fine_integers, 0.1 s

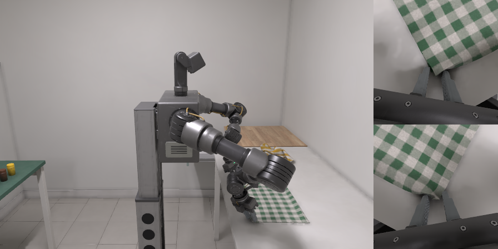R 368 -192 864, 41 17 -90, 64 -75 15, 28. L 366 187 861, 37 -17 -91, -64 -76 -12, 26. Base. Camera 104 -1325 1609, -2 96 -26, 100 2 -1
36775,-19161,86390,-28393,-10973,-7121,2763,36618,18730,86095,28438,-10875,6553,2622,0,0,0

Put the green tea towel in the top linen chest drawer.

36014,-19488,86281,-28369,-10939,-7010,3963,36308,18973,86286,28467,-10884,6418,4022,1,0,0
